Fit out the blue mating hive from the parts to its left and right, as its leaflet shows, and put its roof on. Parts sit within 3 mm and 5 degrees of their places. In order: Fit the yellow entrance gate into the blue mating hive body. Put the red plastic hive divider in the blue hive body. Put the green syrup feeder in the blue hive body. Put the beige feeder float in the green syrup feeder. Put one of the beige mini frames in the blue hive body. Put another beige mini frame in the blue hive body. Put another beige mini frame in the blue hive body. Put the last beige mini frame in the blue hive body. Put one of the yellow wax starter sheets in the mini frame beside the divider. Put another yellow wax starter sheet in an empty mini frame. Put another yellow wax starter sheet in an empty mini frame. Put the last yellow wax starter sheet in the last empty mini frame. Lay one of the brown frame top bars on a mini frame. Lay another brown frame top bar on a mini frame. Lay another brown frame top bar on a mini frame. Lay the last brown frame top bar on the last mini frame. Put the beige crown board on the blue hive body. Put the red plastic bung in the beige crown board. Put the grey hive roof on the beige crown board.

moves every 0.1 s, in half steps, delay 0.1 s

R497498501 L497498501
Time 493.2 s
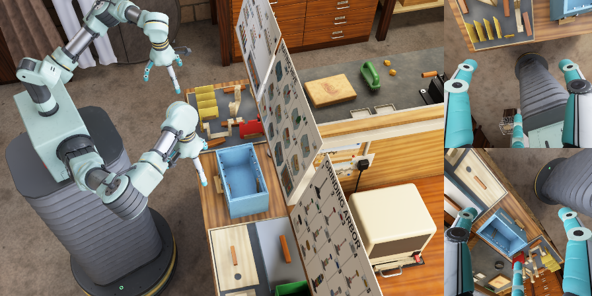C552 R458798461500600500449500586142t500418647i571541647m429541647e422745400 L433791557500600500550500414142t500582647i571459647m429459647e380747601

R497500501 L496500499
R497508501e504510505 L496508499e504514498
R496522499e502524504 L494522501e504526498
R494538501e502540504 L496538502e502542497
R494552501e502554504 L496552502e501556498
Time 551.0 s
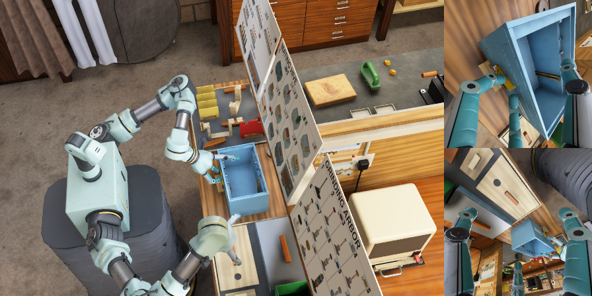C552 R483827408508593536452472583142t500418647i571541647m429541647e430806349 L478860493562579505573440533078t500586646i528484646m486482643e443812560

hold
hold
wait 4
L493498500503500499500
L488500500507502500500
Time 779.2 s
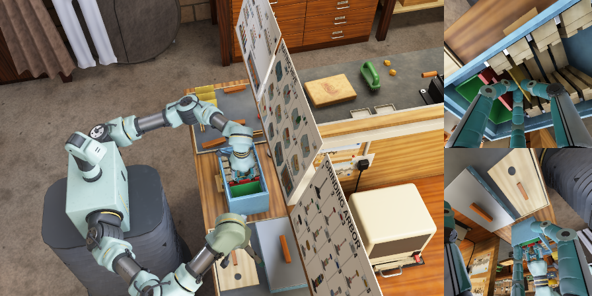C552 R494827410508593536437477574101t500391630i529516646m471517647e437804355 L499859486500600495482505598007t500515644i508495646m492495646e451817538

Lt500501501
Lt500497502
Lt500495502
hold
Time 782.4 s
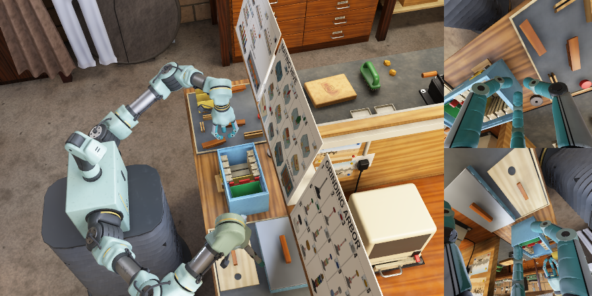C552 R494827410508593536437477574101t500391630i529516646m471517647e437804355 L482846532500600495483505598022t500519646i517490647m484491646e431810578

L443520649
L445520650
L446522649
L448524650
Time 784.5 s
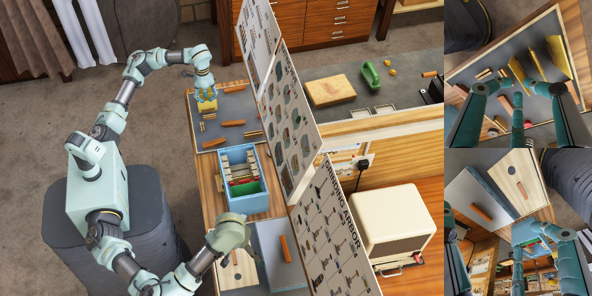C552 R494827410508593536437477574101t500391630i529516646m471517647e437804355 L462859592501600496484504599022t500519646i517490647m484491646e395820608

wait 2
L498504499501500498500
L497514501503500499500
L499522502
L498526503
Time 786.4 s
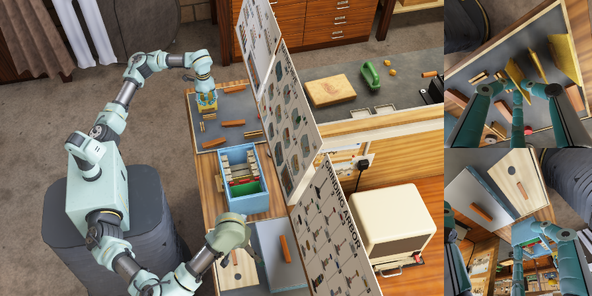C552 R494827410508593536437477574101t500391630i529516646m471517647e437804355 L462865592501600497484503599010t500513647i511494647m488493647e395823609

Li496503500m505503500
Lt500501500i500500499m505503500
Lm505503499
Lt500493497i492505496m506504496
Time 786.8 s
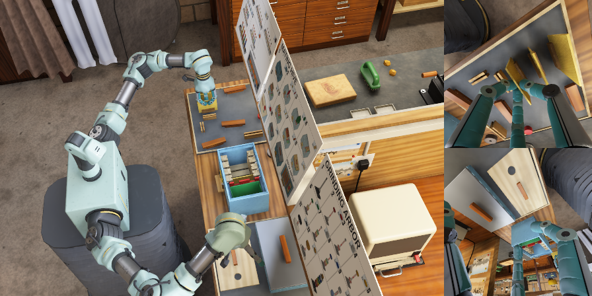C552 R494827410508593536437477574101t500391630i529516646m471517647e437804355 L462865592501600497484503599004t500512647i508495647m493495648e395823609

Lt500483491i480512487m518511486
Lt500474484i470517476m527516476
L497490501t500474483i470518473m529517473
L497476501
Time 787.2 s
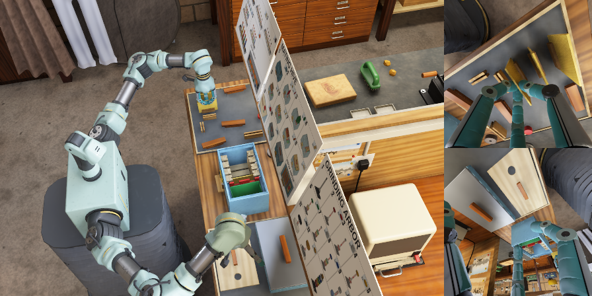C552 R494827410508593536437477574101t500391630i529516646m471517647e437804355 L462865592501600497484503599000t500509646i505496645m495496646e395823609

L499458494
L502442482
L508434458
L519428427
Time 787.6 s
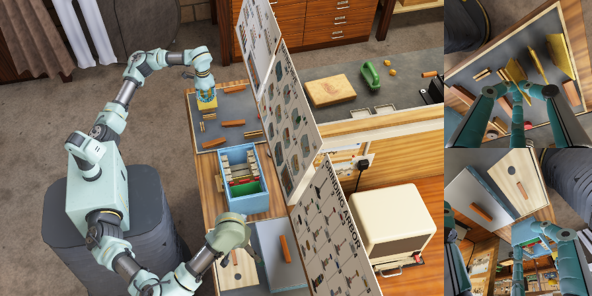C552 R494827410508593536437477574101t500391630i529516646m471517647e437804355 L462860591501600497484503599000t500509646i505496645m495496646e395821608

L529426400
L535428380
L540432369
L542436363502498501500
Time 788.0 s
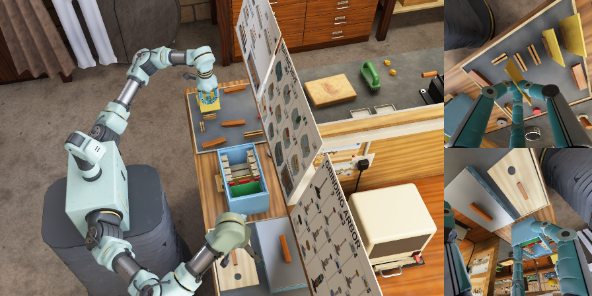C552 R494827410508593536437477574101t500391630i529516646m471517647e437804355 L467849577501600498484502599000t500509646i505496645m495496646e402814603

L541440360
L543442361
L543446361
L546446360501498498500
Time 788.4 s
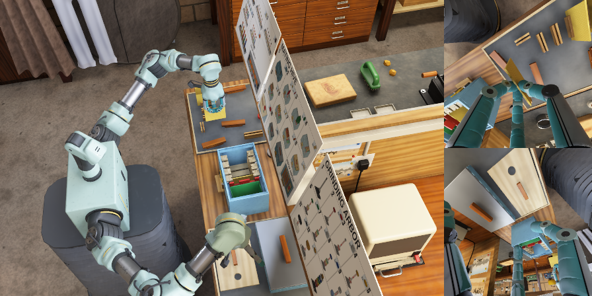C552 R494827410508593536437477574101t500391630i529516646m471517647e437804355 L474840556500600499483501599000t500509646i505496645m495496646e415806592

L546448360
L548450360
L548454360
L551460359500498500500
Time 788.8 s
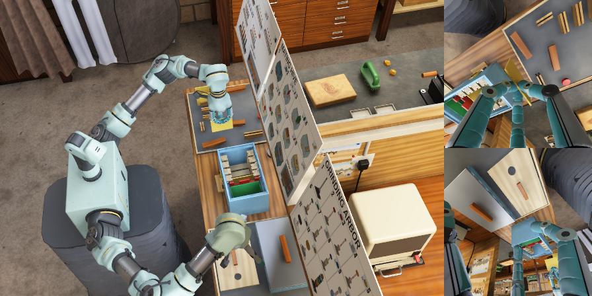C552 R494827410508593536437477574101t500391630i529516646m471517647e437804355 L481832534500600499482501598000t500509646i505496645m495496646e427800577

L551470359
L552482357
L550496361
L548510367
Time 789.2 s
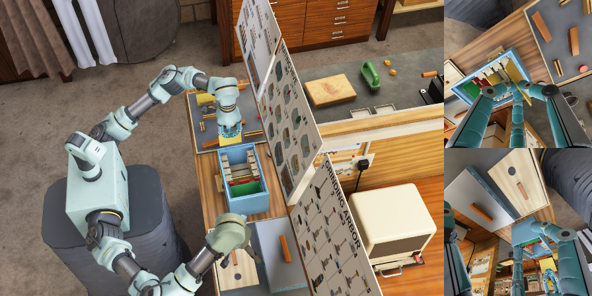C552 R494827410508593536437477574101t500391630i529516646m471517647e437804355 L489828513500600500481500598000t500509646i505496645m495496646e436795556

L543520387
L531526415
L520524447
hold
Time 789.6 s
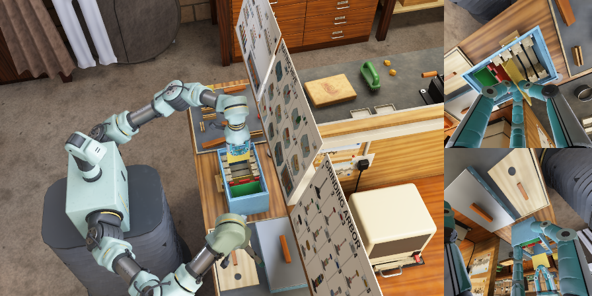C552 R494827410508593536437477574101t500391630i529516646m471517647e437804355 L496831495500600500481500598000t500509646i505496645m495496646e442795537

hold
hold
hold
L496498499501500498500
hold
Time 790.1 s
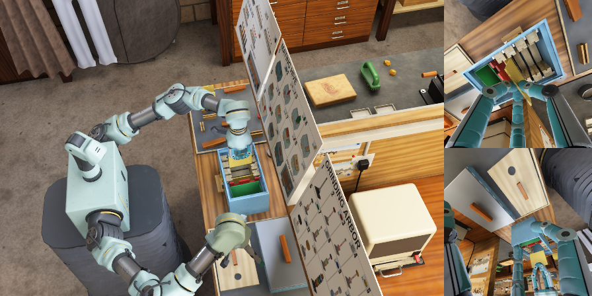C552 R494827410508593536437477574101t500391630i529516646m471517647e437804355 L497833493500600499481501598000t500509646i505496645m495496646e443797534

hold
hold
hold
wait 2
L494498506
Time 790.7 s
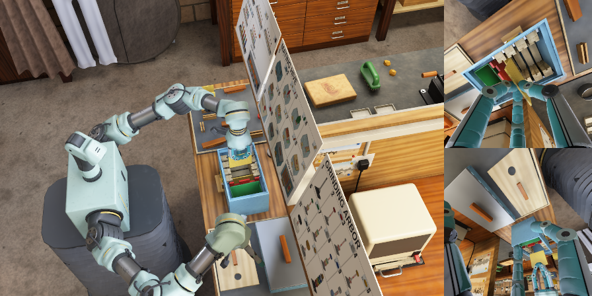C552 R494827410508593536437477574101t500391630i529516646m471517647e437804355 L497833493501600500481500598000t500509646i505496645m495496646e443797534

hold
hold
hold
hold
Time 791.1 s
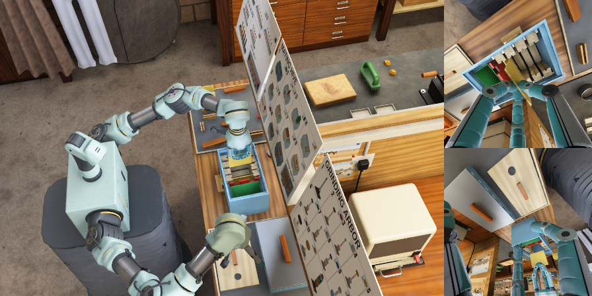C552 R494827410508593536437477574101t500391630i529516646m471517647e437804355 L497833493501600500481500598000t500509646i505496645m495496646e443797534

L498508503498500503500
L499518504
L501528506498500506500
L499532504
L498524503499500502500
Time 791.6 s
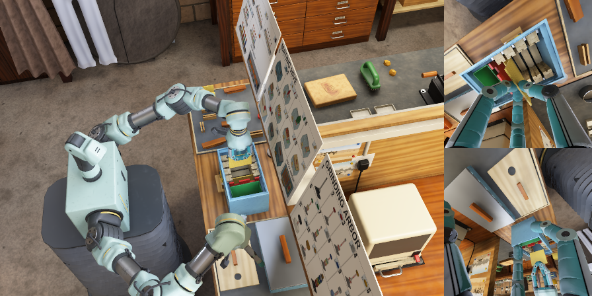C552 R494827410508593536437477574101t500391630i529516646m471517647e437804355 L497835493499600499481501598000t500509646i505496645m495496646e444798535

hold
hold
hold
hold
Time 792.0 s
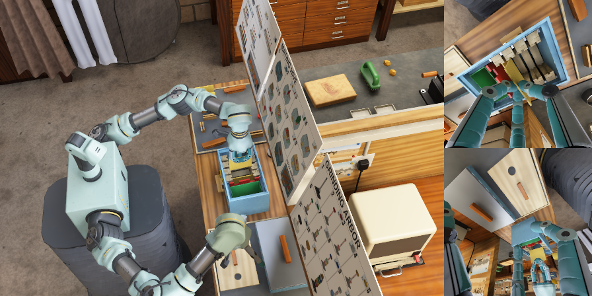C552 R494827410508593536437477574101t500391630i529516646m471517647e437804355 L497838494498600499481501598000t500509646i505496645m495496646e445801536

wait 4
L496500502501502498500
L497502501501504498500
L497504501
L497506501
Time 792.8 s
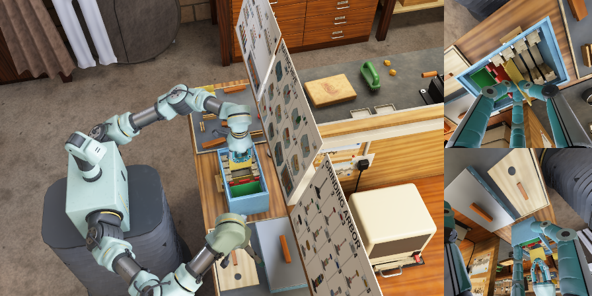C552 R494827410508593536437477574101t500391630i529516646m471517647e437804355 L497838494499600499482501598000t500509646i505496645m495496646e445801536

L496508502e508518498
L496510502e507518500
L496510502
L496510502
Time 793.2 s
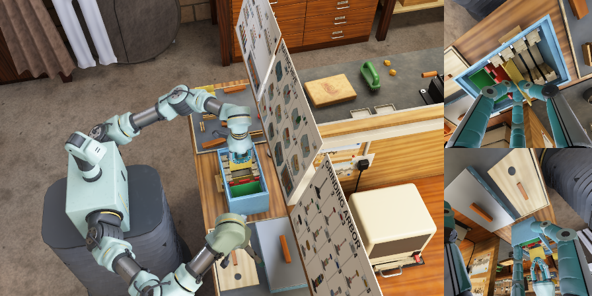C552 R494827410508593536437477574101t500391630i529516646m471517647e437804355 L497840493499600499483500599000t500509646i505496645m495496646e446802537

hold
hold
hold
hold
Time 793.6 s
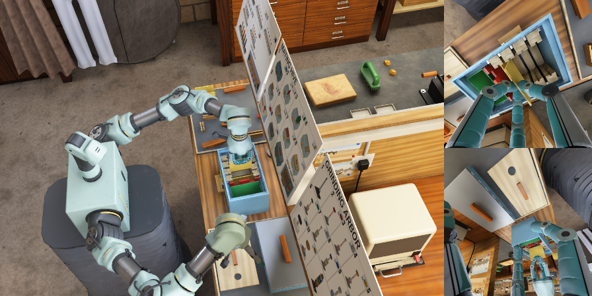C552 R494827410508593536437477574101t500391630i529516646m471517647e437804355 L497841494499600499483500599000t500509646i505496645m495496646e446803537

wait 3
L496510502
L496524502
L496546502
L496560502
L496572502
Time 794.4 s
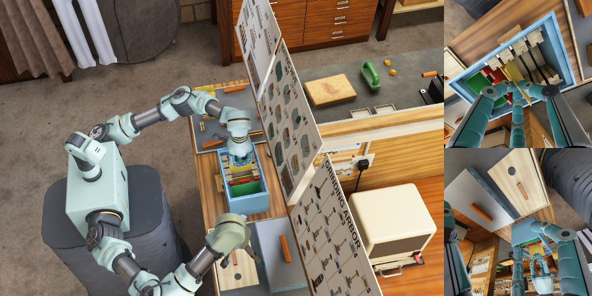C552 R494827410508593536437477574101t500391630i529516646m471517647e437804355 L497845494499600500483500599000t500509646i505496645m495496646e447806539

L497574501
L496564499
L497550501
L496530502
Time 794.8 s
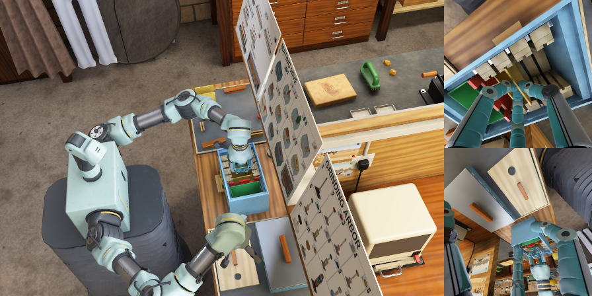C552 R494827410508593536437477574101t500391630i529516646m471517647e437804355 L497856493499600500483500599000t500509646i505496645m495496646e449813542

L496514502
hold
hold
hold
Lt500487493i484510489m516509489
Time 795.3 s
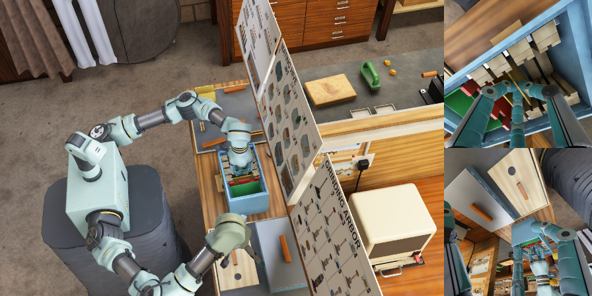C552 R494827410508593536437477574101t500391630i529516646m471517647e437804355 L497859493499600499483500599000t500509646i505496645m495496646e450816543

Lt500501500i499500500m501500500
Lt500501500i501499500m499499500
Lt500502500i502499500m498499500
Lt500503499i503499499m497499499
Lt500508500i508496500m492496500
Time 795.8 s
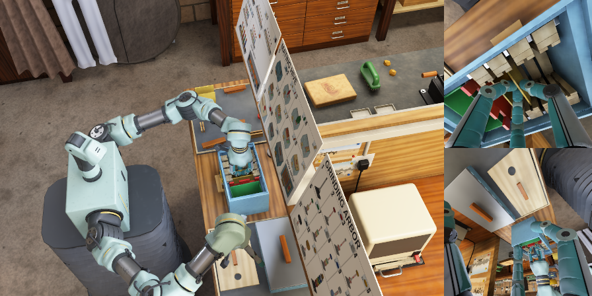C552 R494827410508593536437477574101t500391630i529516646m471517647e437804355 L497859494499600499483500599004t500512647i507494646m492495647e449816543

Lt500509500i509496500m492496500
Lt500505501
Lt500501500i504498501
hold
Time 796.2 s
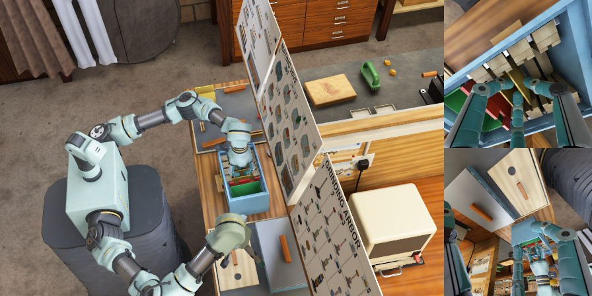C552 R494827410508593536437477574101t500391630i529516646m471517647e437804355 L497859494499600499483500599020t500520647i514491646m485491646e450816543

L497490501i503499501
L497476501m498499501
L494458506i503499501
L490444515i501500500m499500500
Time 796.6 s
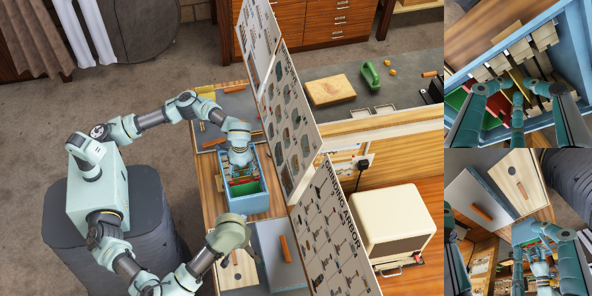C552 R494827410508593536437477574101t500391630i529516646m471517647e437804355 L497858493499600499483500599022t500519646i516490647m484490647e449816543

L483438537
L474436569
L462442599
L454452623
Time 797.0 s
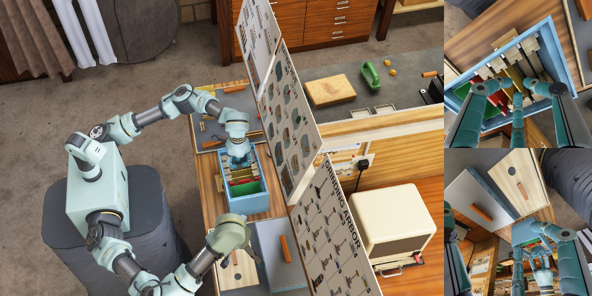C552 R494827410508593536437477574101t500391630i529516646m471517647e437804355 L495849499499600500483500599022t500519646i517490646m484491646e447810545

L448468635
L446486642498500499500e446504620
L445498643e440514621
L447506644e435522618
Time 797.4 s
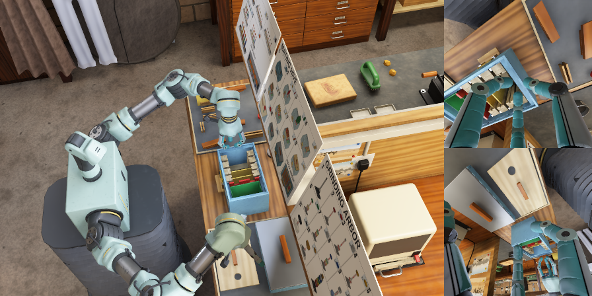C552 R494827410508593536437477574101t500391630i529516646m471517647e437804355 L488844519500600499483501599022t500519646i517490646m484491646e439806563

L447510644
L447512644499502502500
L447514644497502501500
L447516644
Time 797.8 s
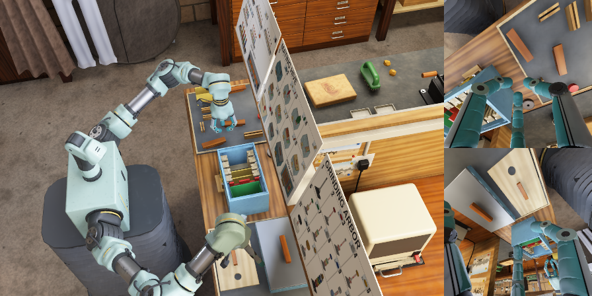C552 R494827410508593536437477574101t500391630i529516646m471517647e437804355 L481846541500600498483502599022t500519646i517490646m484491646e429809581

L448518645
L448518645
L450518646
L449518644500500500500
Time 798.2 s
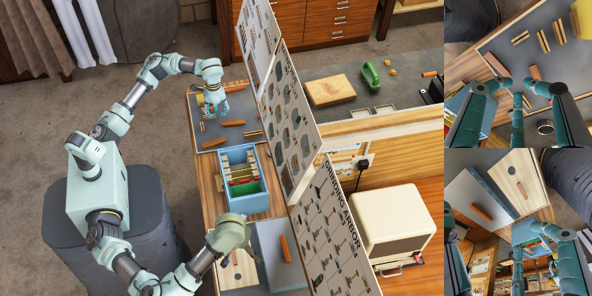C552 R494827410508593536437477574101t500391630i529516646m471517647e437804355 L473849563500600497484503599022t500519646i517490646m484491646e415812595

L449520644498500499500
L451520642
L453524639
L454530633
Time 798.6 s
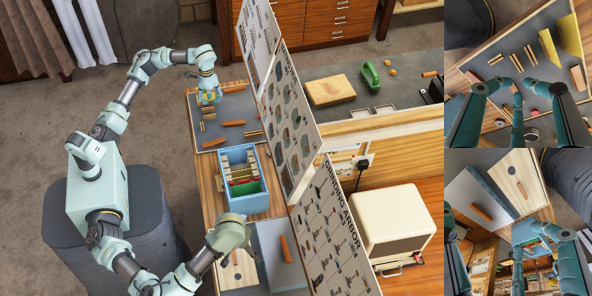C552 R494827410508593536437477574101t500391630i529516646m471517647e437804355 L466852585500600496484504599022t500519646i517490646m484491646e402815604

L463532612
L470534583
L481526552
L490518527
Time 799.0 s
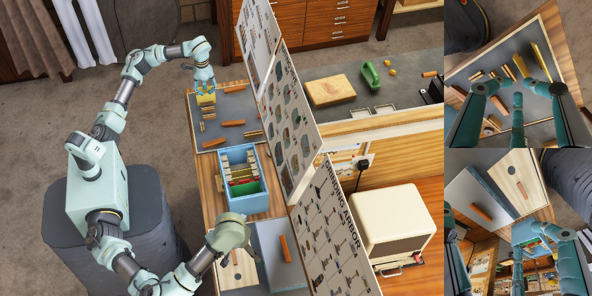C552 R494827410508593536437477574101t500391630i529516646m471517647e437804355 L461857602501600495484505599022t500519646i517490646m484491646e393818608

L495506511
hold
hold
hold
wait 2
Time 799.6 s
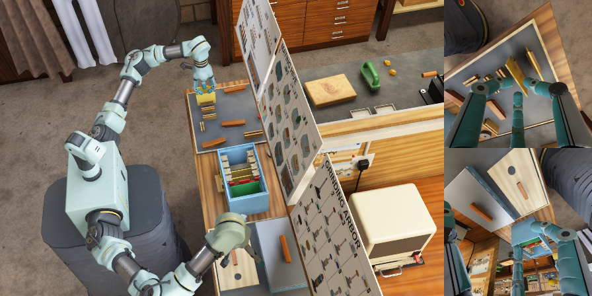C552 R494827410508593536437477574101t500391630i529516646m471517647e437804355 L460859604500600496484504599022t500519646i517490646m484491646e392820609

hold
hold
L499496494
hold
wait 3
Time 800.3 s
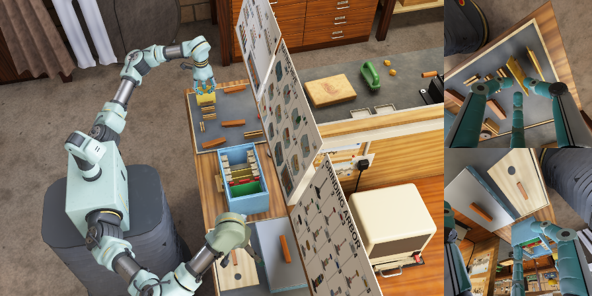C552 R494827410508593536437477574101t500391630i529516646m471517647e437804355 L460859604500600496484504599022t500519646i517490646m484491646e392820609

L498506496
L498514496
L498520496
L497524498
L497524498
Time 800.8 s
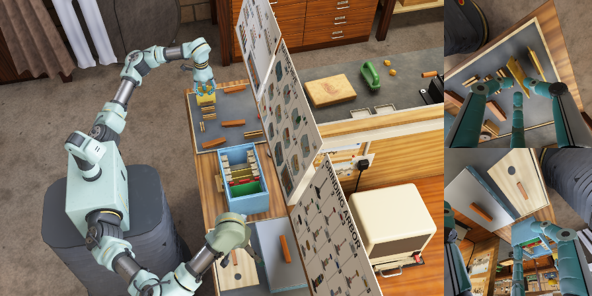C552 R494827410508593536437477574101t500391630i529516646m471517647e437804355 L460861603500600496484504599022t500519646i517490646m484491646e392821610

L497520498
L498512499
L498506499
hold
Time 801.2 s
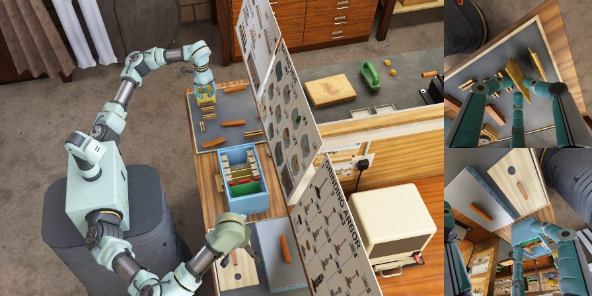C552 R494827410508593536437477574101t500391630i529516646m471517647e437804355 L460865603500600496484504599022t500519646i517490646m484491646e391823610

hold
hold
Lt500496500i497502500m503502500
Lt500495500i496502500m504502500
Li496502500
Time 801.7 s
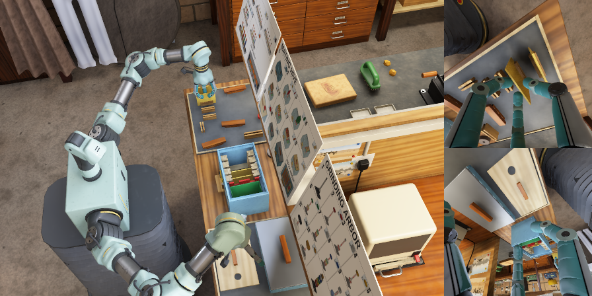C552 R494827410508593536437477574101t500391630i529516646m471517647e437804355 L460865603500600496484504599020t500518646i516491647m485491646e391823610

Lt500495500i496502500m504502500
Lt500495500i496503500m504502500
Lt500495500i496503500m504502500
Lt500495500i496503500m504503500
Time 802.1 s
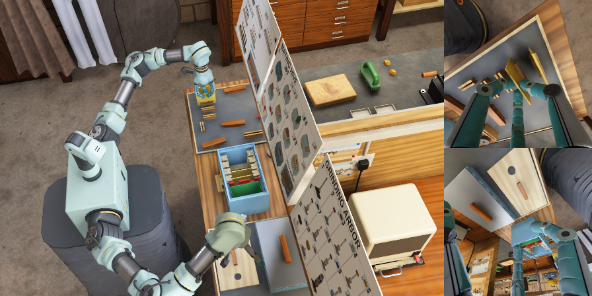C552 R494827410508593536437477574101t500391630i529516646m471517647e437804355 L460865603500600496484504599009t500512647i511494647m489493647e391823610

Lt500501500i495503500m504503500
Lt500501500i495503500m500501500
Li494504499m499500499
Lt500488495i488507492m512507493
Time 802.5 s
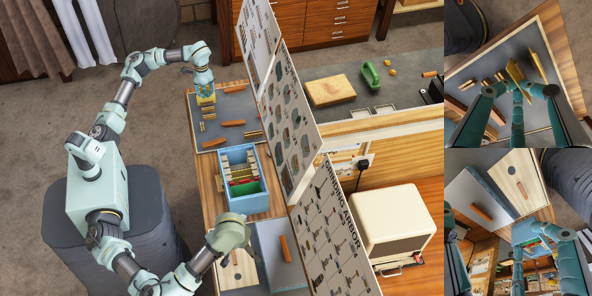C552 R494827410508593536437477574101t500391630i529516646m471517647e437804355 L460865603500600496484504599005t500512647i507495648m491495647e391823610

Lt500478488i478513482m524514483
L498494499t500472481i471518471m531518473
L498482499t500474482
L498466496i472517473
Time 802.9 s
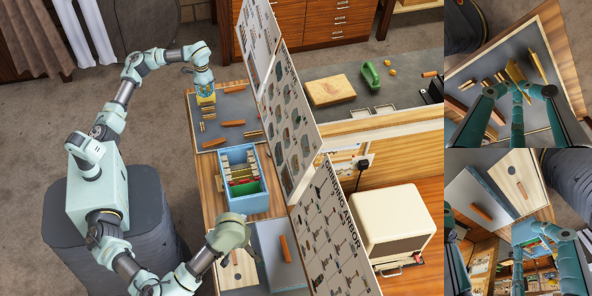C552 R494827410508593536437477574101t500391630i529516646m471517647e437804355 L460865603500600496484504599000t500509646i504496646m494496645e391823610

L502450487m528517475
L505438470
L515430440
L526428409
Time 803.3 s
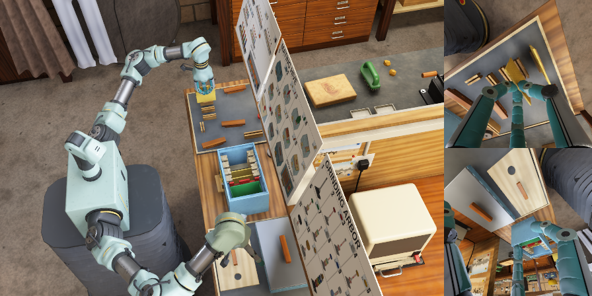C552 R494827410508593536437477574101t500391630i529516646m471517647e437804355 L461858601501600496484504599000t500508646i504496646m494496645e392820609

L533430383
L538432368
L540438361503500499500
L541442357
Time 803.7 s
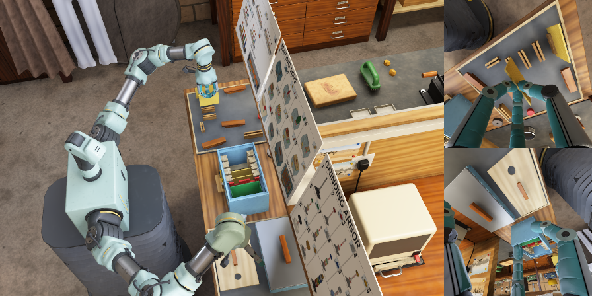C552 R494827410508593536437477574101t500391630i529516646m471517647e437804355 L466848585500600496484504599000t500508646i504496646m494496645e400813604

L542446355503498499500
L543448356
L546450356
L546452356500498500500
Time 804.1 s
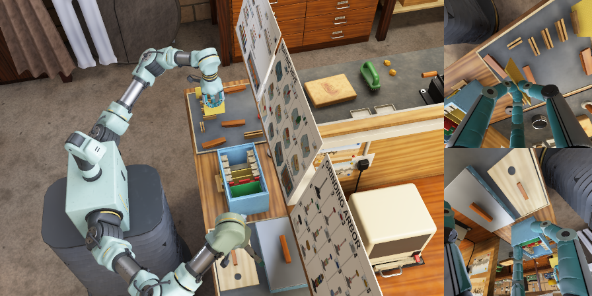C552 R494827410508593536437477574101t500391630i529516646m471517647e437804355 L473840563501600498483502599000t500508646i504496646m494496645e412807595

L547454354
L549456355502498501500
L551460356
L552462355
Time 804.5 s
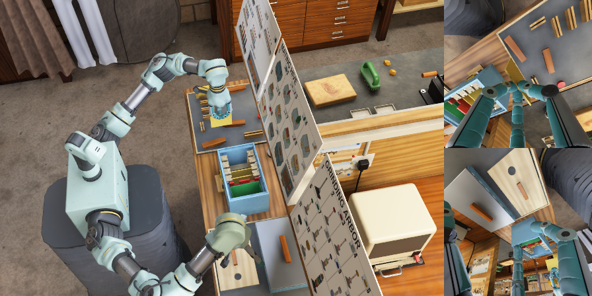C552 R494827410508593536437477574101t500391630i529516646m471517647e437804355 L480833541500600499482501598000t500508646i504496646m494496645e424801580

L552470355
L552478355501500498500t500475484
L550494361
L548508371
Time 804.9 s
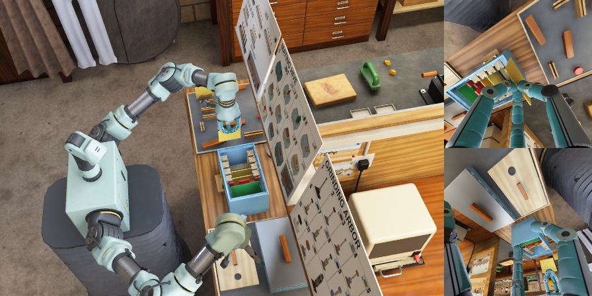C552 R494827410508593536437477574101t500391630i529516646m471517647e437804355 L489829518500600500482500598000t500508646i504496646m494496645e435796561

L538520398
L525526428
L513520461t500475483
hold
